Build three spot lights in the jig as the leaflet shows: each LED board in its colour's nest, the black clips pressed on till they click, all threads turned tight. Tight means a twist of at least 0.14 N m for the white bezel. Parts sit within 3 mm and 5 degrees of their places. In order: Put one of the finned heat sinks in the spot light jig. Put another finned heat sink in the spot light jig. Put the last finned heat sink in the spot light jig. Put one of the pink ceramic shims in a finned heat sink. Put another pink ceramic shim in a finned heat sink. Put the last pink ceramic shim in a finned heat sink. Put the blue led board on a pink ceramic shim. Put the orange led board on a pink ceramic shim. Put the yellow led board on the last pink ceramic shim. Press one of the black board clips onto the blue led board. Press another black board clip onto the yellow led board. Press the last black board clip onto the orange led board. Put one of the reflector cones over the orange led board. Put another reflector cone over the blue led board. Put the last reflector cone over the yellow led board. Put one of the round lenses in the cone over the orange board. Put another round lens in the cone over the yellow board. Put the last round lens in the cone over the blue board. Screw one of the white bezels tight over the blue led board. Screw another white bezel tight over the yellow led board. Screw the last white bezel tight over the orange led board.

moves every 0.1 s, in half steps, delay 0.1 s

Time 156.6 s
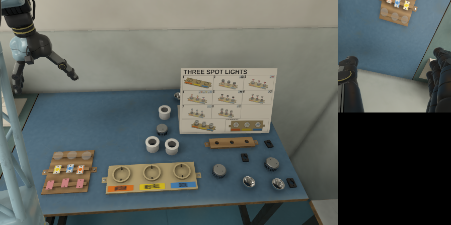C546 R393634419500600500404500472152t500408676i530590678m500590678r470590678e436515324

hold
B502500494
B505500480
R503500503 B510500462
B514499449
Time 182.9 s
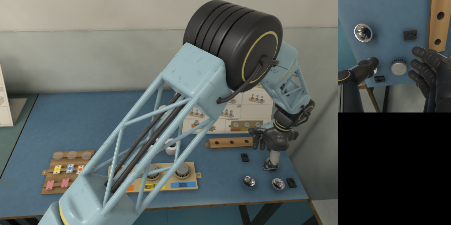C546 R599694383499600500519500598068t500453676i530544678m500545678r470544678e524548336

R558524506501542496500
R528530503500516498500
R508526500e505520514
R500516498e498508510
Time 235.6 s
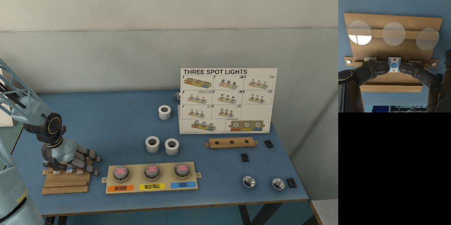C546 R405712377502600500600498507017t500478657i530608670m500519660r470606671e397533340

Ri500496502
R500496498
R500488498i500496502
R502468500
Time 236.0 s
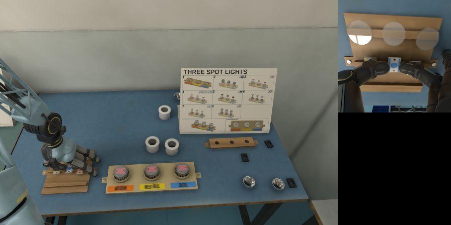C546 R405712377503600500600497507017t500478658i530604672m500518660r470600673e397533340

R504442501
R527428500500510500500
R569430497500528500500
R608450498500544500500
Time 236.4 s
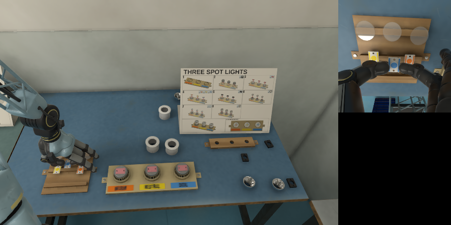C546 R407702377502600501600498505017t500478658i530601673m500518660r470600673e398526331

R630474500500552500500
R636494499500554500500
R638500500500556500500
R637500497500556500500
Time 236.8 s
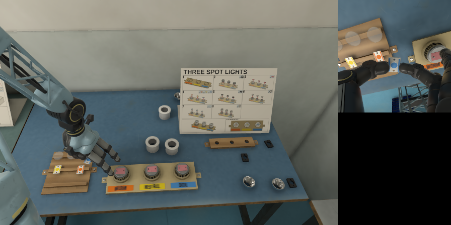C546 R431695377502600500596498470017t500478658i530601673m500518660r470600673e411521331

R637500497500554500500
R635502497500554500500
R637500497500556500500
R637500497500556500500
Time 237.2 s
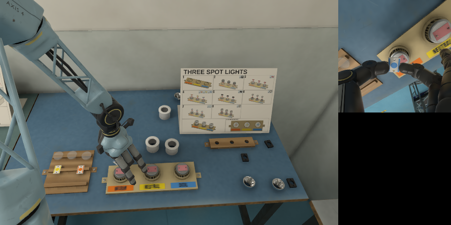C546 R459695376501600500577499436017t500478658i530601673m500518660r470600673e425521339

R637500497500554498500
R637500497500554498500
R635500497500554500500
R629502497500552500500
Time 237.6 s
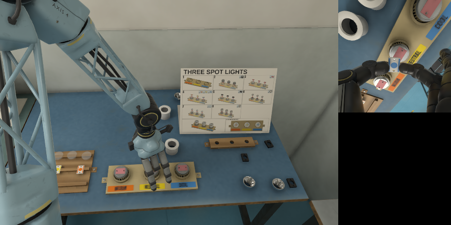C546 R487695376500600500545500411017t500478658i530601673m500518660r470600673e437525347

R616506498500546498500
R593512499500538498500
R568520499500526498500
R543524500500516498500e526530529
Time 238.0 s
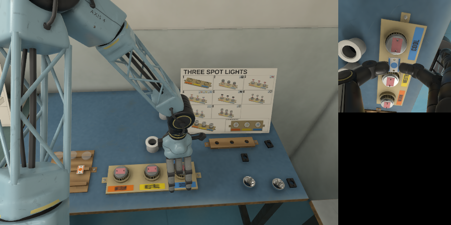C546 R511696375500600500513500401017t500478658i530601673m500518660r470600673e448532355

R518524500e516522520
R504520499e509514513
R500514500e507508506
R498508500e503504503
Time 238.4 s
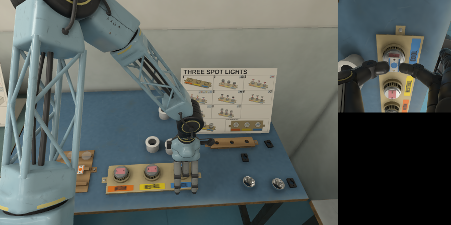C546 R517701375500600500506500400017t500478658i530601673m500518660r470600673e452537360

Re502502500
hold
hold
R500502500
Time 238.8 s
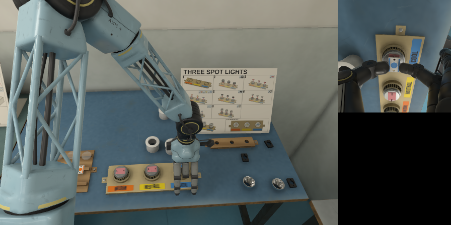C546 R517702375501600500506500400017t500478658i530601673m500518660r470600673e453537360

R500504502500498500500
R501506502
R501506502
R500506500
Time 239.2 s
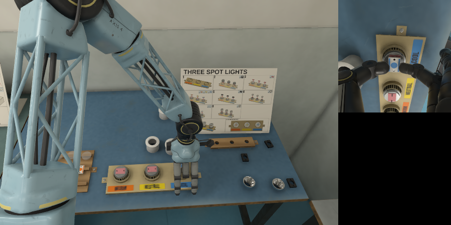C546 R517703375501600500507500400017t500478658i530601673m500518660r470600673e453538361

R500506498
R500508498
R500508500
R500510502
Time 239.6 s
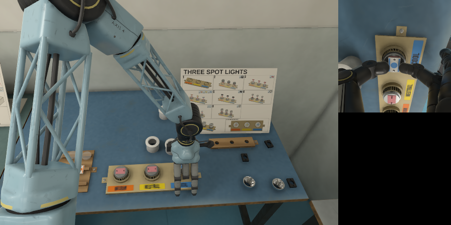C546 R517705375501600500507500400017t500478658i530601673m500518660r470600673e454539362

R498508500
R500500500
hold
hold
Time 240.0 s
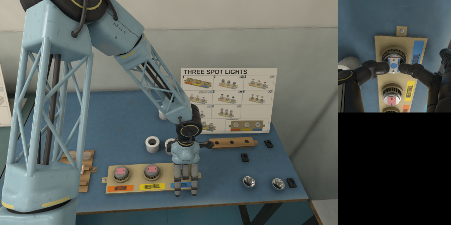C546 R517705375501600500507500400016t500478657i530601673m500518659r470600673e455539362

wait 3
Ri500499500
Rt500501499m500498499
Rt500499500i500501500m500501500
Ri500501500
hold
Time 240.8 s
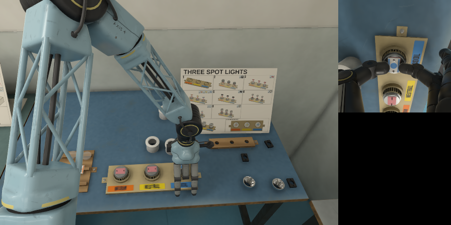C546 R517705375501600500507500400016t500478657i530600673m500518659r470600673e455539362

Rt500498500m500502500
Rt500497500i500504498m500503500r500504498
Ri500513492m500504500r500513492
Ri500516489m500504500r500518488
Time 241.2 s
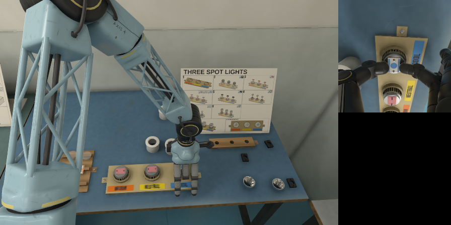C546 R517705375501600500507500400020t500476657i530602673m500520660r470601673e455539362

Ri500515490r500517488
Ri500512491r500512491
Ri500508494
Ri500504496r500504497
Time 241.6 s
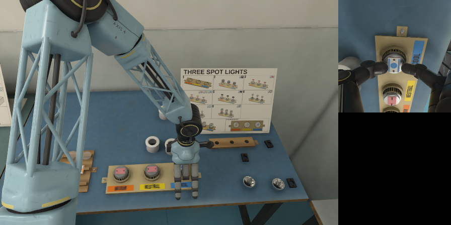C546 R517705375501600500507500400025t500475657i530620661m500523660r470620661e455539362

R498498500r500503498
R498490500i500502498
R498478500i500503497
R488460499500496500500i500503497
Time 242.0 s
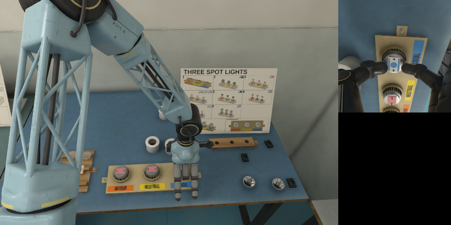C546 R516705375501600500507500400025t500475657i530620661m500523660r470625657e454539362

R471448499500490500500i500505496
R432456500500474500500
R395474500500456500500i500505496
R374492501498448500500i500504496
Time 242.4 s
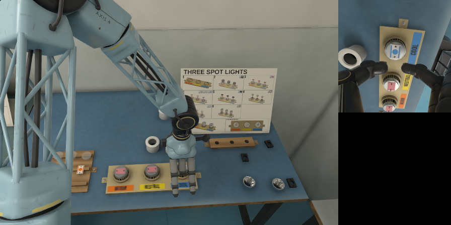C546 R510696375500600500516500401025t500474657i530622660m500524660r470625657e447531355

R370498500498446500500i500502498
R368500500500446500500
R368500500500446502500
R368500500500448502500
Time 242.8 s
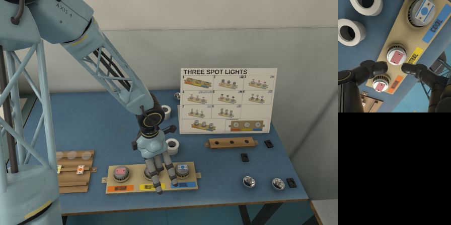C546 R483695376501600500552500414025t500474657i530625657m500524660r470625657e436524345

R370500500500448502500
R370500500500446502500
R370500499500446502500
R370500500500448502500
